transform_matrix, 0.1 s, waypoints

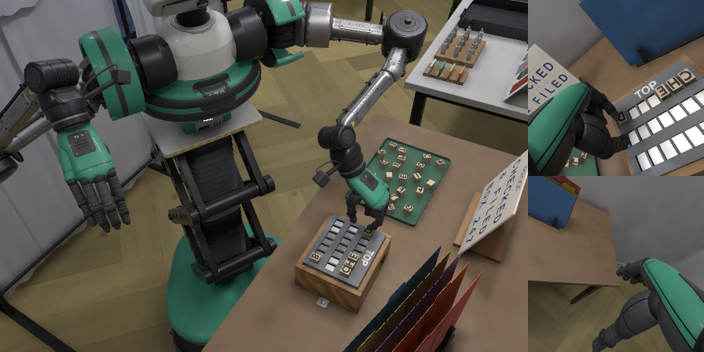R 350 -302 366, 1 0 -100, 100 0 1, 96, tips 15 -12 123, 21 106 124, 4 106 125, -13 107 122, -28 104 102. L 461 182 115, -6 -5 -100, -87 -49 8, 14, tips 16 -25 125, 15 -65 124, 6 -44 72, -10 -41 65, -22 -39 59. Base. Camera 983 -316 954, -64 31 -70, 48 88 -5
right matrix: 0.003 1.000 0.006 0.350 1.000 -0.003 -0.001 -0.302 -0.001 0.006 -1.000 0.366; gripper: 0.096; thumb: 0.015 -0.012 0.123; index: 0.021 0.106 0.124; middle: 0.004 0.106 0.125; ring: -0.013 0.107 0.122; little: -0.028 0.104 0.102
left matrix: 0.493 -0.868 -0.063 0.461 -0.870 -0.491 -0.054 0.182 0.016 0.082 -0.997 0.115; gripper: 0.014; thumb: 0.016 -0.025 0.125; index: 0.015 -0.065 0.124; middle: 0.006 -0.044 0.072; ring: -0.010 -0.041 0.065; little: -0.022 -0.039 0.059
base: 0.000 0.000 0.000

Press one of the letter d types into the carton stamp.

right matrix: 0.000 1.000 0.000 0.352 1.000 0.000 0.000 -0.301 0.000 0.000 -1.000 0.366
left matrix: 0.491 -0.867 -0.078 0.459 -0.871 -0.488 -0.056 0.181 0.011 0.096 -0.995 0.105; thumb: 0.015 -0.028 0.125; index: 0.015 -0.068 0.126; middle: 0.006 -0.043 0.074; ring: -0.010 -0.041 0.066; little: -0.022 -0.039 0.058
